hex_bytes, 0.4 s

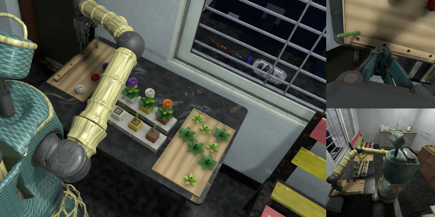R -245 1304 1476, -1 100 0, -53 0 -85, 7. Base. Camera 1428, 12 77 62, 99 -15 0

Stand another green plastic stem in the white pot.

91A89F5B6800800800FF9800800800
